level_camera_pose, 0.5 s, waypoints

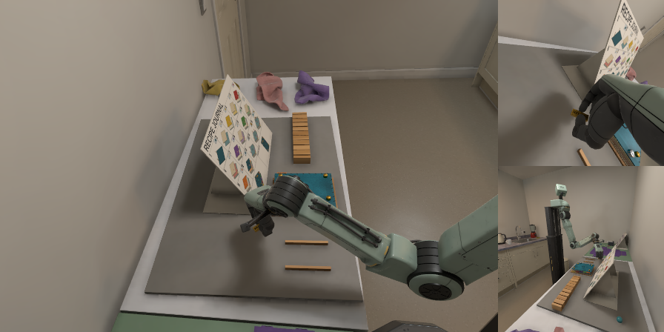R -29 740 569, 1 100 0, -41 0 91, 1, tips 22 40 129, 24 68 132, 8 52 83, -13 49 74. Base. Camera 817, -6 67 74, 100 8 0
R493685392501600500459500591001t500500500i500500500m500500500r500500500 B500500500

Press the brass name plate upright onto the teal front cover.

R500682407500600502428499570000t500503499i500497499r500499501
